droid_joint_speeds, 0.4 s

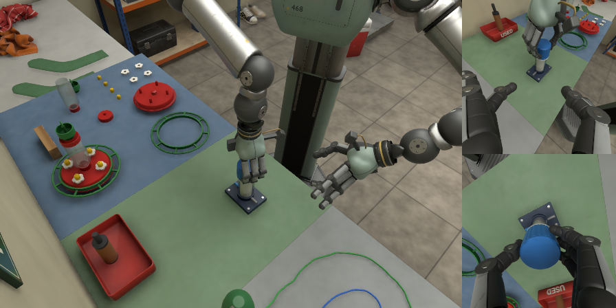R joints 99 8 -111 82 -71 12 119, 555 -14 141, 0 1 -100, 70 71 0, 50, tips 0 -33 144, 23 25 146, 0 35 147, -23 28 146. L joints 33 58 -30 108 -64 14 139, 521 167 206, 19 -80 -58, -97 -24 1, 75, tips 0 47 145, 23 -100 131, 0 -45 147, -23 -100 131. Torso joints 835. Base. Camera 1077 196 862, -58 -29 -76, -45 89 0

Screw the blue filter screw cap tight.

[-0.01, -0.01, 0.01, -0.03, -0.03, 0.02, 0.06, 0.72, 0.000, 0.000, 0.000, 0.000, 0.000, 0.000, 0.000, 0.000, 0.000, 0.000, 0.000, 0.000, 0.00, 0.00, 0.00, 0.00, 0.00, 0.00, 0.00, 0.40, 0.000, 0.000, 0.000, 0.000, 0.000, 0.000, 0.000, 0.000, 0.000, 0.000, 0.000, 0.000, 0.000, 0.000, 0.000, 0.000]
